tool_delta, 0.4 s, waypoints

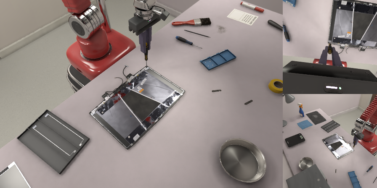R -18 585 659, -3 100 2, -71 -1 -71, 17. Camera 720, -5 82 58, 100 6 0

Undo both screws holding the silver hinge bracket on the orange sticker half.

R499500491501500541491
